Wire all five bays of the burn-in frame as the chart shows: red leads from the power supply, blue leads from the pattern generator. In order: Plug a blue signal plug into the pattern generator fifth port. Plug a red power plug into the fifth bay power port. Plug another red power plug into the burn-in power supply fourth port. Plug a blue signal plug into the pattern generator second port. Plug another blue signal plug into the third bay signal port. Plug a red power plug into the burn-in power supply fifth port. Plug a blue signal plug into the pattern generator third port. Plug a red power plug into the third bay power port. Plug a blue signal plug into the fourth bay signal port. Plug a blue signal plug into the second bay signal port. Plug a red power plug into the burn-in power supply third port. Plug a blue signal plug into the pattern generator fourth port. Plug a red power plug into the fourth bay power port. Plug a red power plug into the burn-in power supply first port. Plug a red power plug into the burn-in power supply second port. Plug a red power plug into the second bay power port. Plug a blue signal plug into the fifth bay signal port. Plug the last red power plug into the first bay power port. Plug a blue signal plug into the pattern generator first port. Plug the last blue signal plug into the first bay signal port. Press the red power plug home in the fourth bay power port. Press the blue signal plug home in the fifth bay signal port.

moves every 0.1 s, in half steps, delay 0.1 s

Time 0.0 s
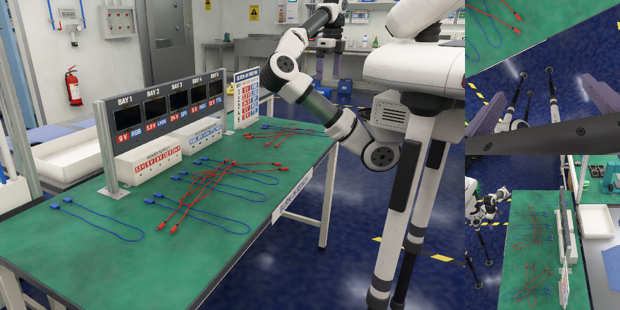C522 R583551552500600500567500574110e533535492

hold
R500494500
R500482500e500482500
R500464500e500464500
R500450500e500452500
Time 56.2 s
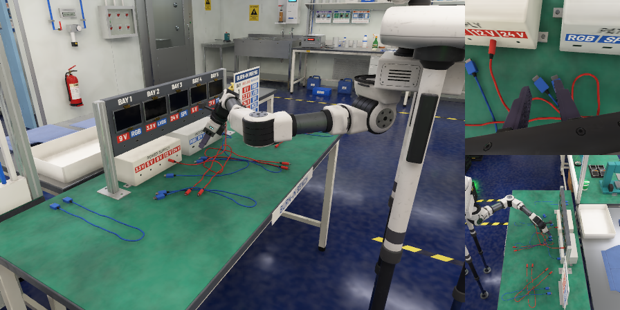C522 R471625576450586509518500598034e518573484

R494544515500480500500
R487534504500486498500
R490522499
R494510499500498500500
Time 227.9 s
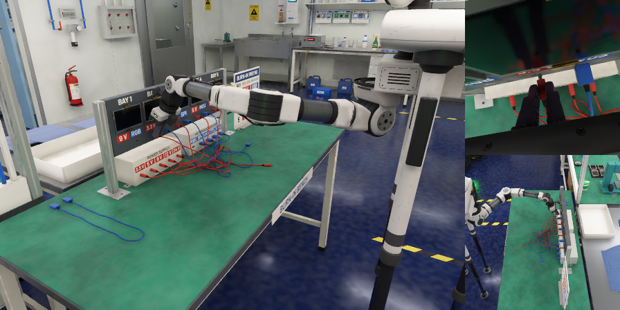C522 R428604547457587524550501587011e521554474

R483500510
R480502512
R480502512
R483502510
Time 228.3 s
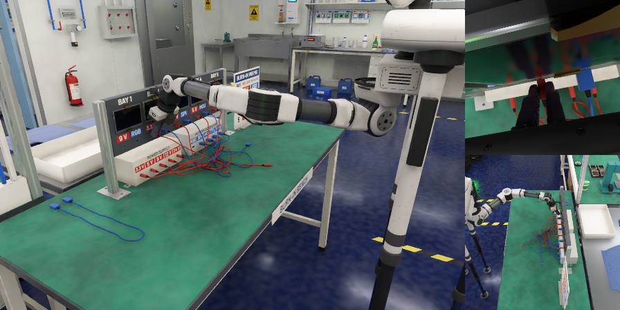C522 R426604548458588523550501587011e520555477

R485502508
hold
R491502505e502490498
R498502500e505488489
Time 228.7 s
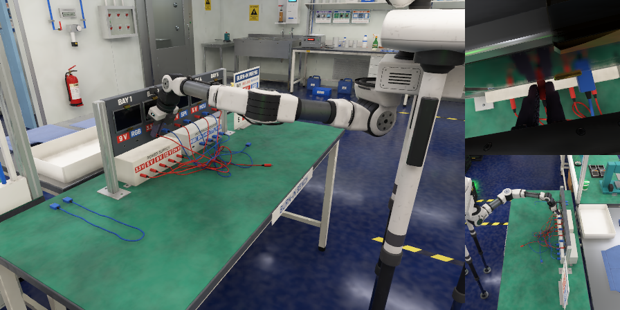C522 R426604548458588523550501587011e520555478

R500500500e503492490
R500500500e501502494
hold
hold
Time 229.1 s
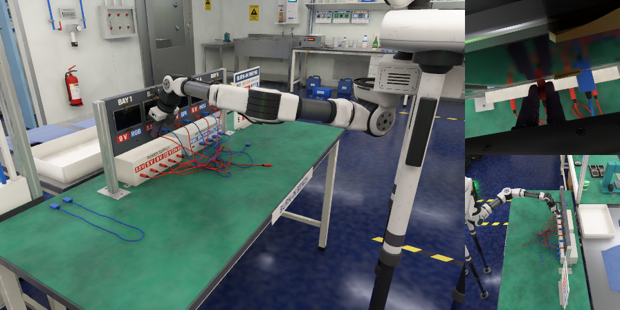C522 R426604548457587524550501587011e521554476

R500500500500500502515
hold
R500500500
hold
hold
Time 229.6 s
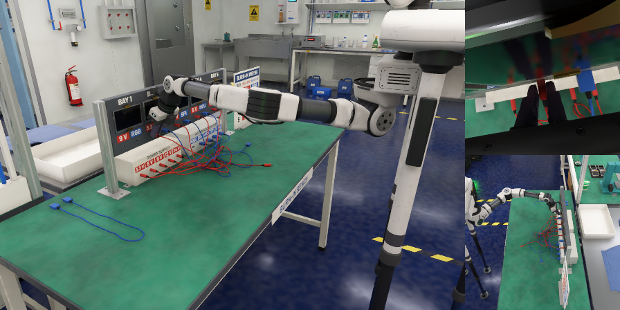C522 R426604548456587524550502587026e521554476

hold
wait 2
R509488495500500498508
R523472491502500498500
R548456490502506500500
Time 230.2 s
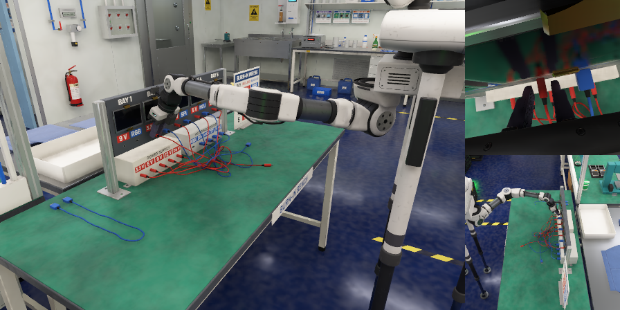C522 R427603547457587524550501587028e521554475

R571452497502512500500
R593468516500524500500e529474443
R606490537500534498500e524486453
R612504554500542500500e516496466
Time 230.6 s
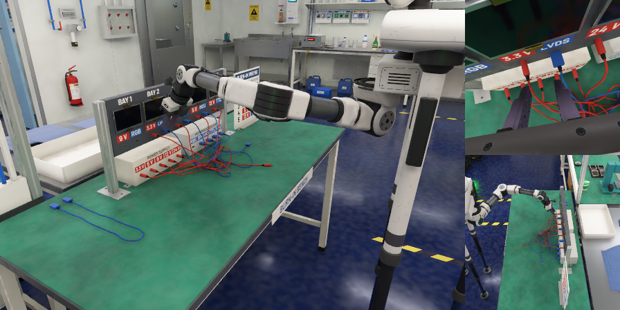C522 R445595549460586531562501579034e527548463

R609508562500542498500e511504477
R602508567500542500500e501508494
R594506570500542498500e496510503
R589506576500542500500e488516515
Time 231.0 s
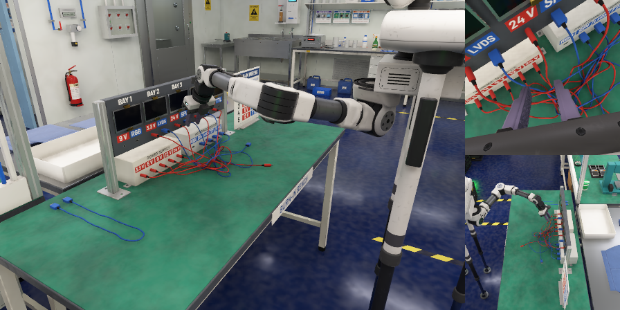C522 R465596562471586541581500558034e528549461

R587506579500542500500e485514524
R586506583500542500500e482514532
R584506585500542498500e479514542
R584508585500542498500e478516546
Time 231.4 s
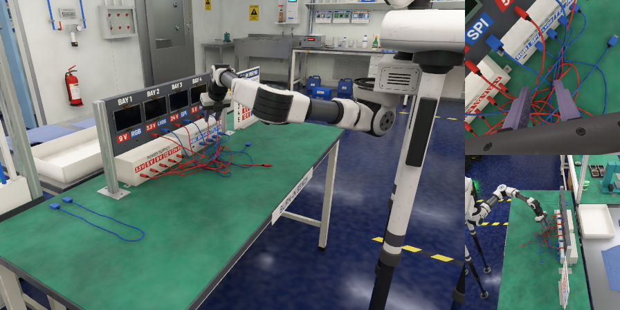C522 R480597576482587547593501536034e526551464

R584508585500542500500e477516554
R584506583500542500500e479516558
R585506581500542500500e480514560
R581508581500542500500e482516564
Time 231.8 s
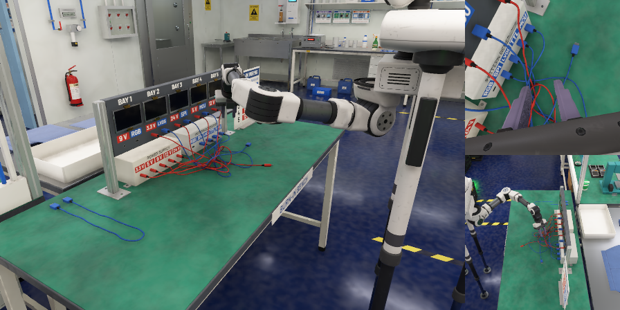C522 R499599595498587550600500504034e520554478

R579516578500540500500e481524570
R568538571500536500500e484534566
R555562561500530500500e486542561
R534588551500524500500e490552551
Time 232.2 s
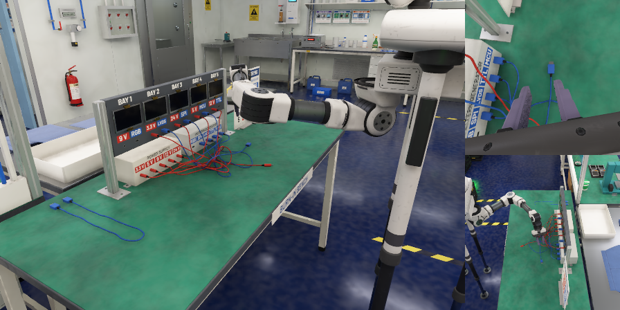C522 R513606609511587549598500478034e517560491

R521604541500518500500e495558542
R512610532500514500500e496560534
R511602526500512500500
R507574521502508500500
